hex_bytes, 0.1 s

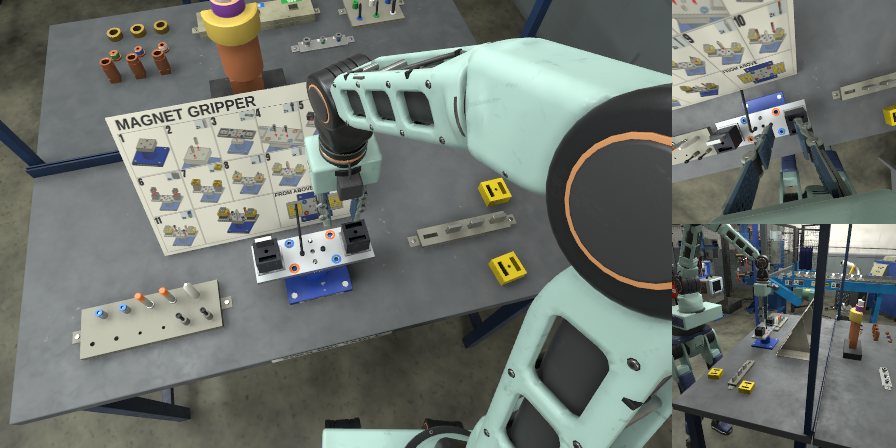R 7 631 345, -1 100 0, 97 1 23, 37. Base. Camera 824, 0 89 46, 100 0 0

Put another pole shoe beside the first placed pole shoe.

7FF94A862800800800BC1800800800
